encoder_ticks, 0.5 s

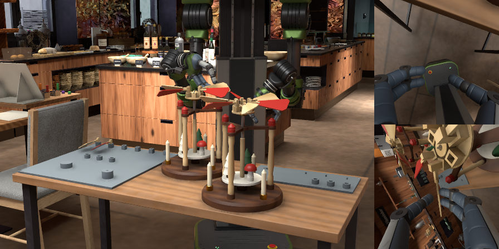R joints 17 6 125 69 -61 145, 593 -180 307, 58 59 -56, -53 -24 -81, 11, tips 0 -14 145, 12 13 146, -12 14 147. L joints -18 -6 129 45 -107 108, 382 39 109, 14 -9 -99, -29 -96 4, 40, tips 0 29 129, 12 -28 131, -12 -28 130. Torso joints 612. Base. Camera 2404 -277 539, -98 0 -21, 0 100 -1
2245,2119,3473,2835,1357,3700,11,0,-14,145,12,13,146,-12,14,147,1844,1982,3520,2558,830,3276,40,0,29,129,12,-28,131,-12,-28,130,612,0,0,2048

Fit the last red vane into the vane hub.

2302,2152,3582,2716,1206,3718,14,0,-16,145,12,15,146,-12,16,147,1844,1982,3519,2558,830,3276,40,0,29,129,12,-28,131,-12,-28,130,612,0,0,2048
